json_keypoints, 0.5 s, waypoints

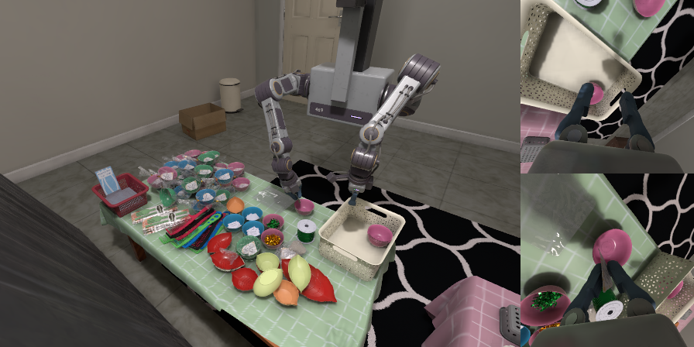R 342 -38 95, -31 25 -92, -72 57 40, 1. L 369 184 209, -25 -7 -97, -93 -27 26, 38. Base. Camera 1141 328 770, -69 -47 -55, -56 83 -1
{"right": {"points": [380.2, -67.4, 205.0, 350.1, -43.9, 90.7, 334.9, -31.8, 99.2]}, "left": {"points": [398.7, 192.9, 324.5, 342.2, 176.1, 216.0, 396.3, 191.7, 201.1]}, "base": [0.0, 0.0, 0.000]}

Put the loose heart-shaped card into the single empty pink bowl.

{"right": {"points": [360.3, -43.7, 156.0, 327.9, -18.6, 42.8, 313.8, -7.2, 51.1]}, "left": {"points": [397.7, 200.5, 326.3, 339.5, 183.7, 218.3, 396.4, 200.0, 202.5]}, "base": [0.0, -0.1, 0.000]}
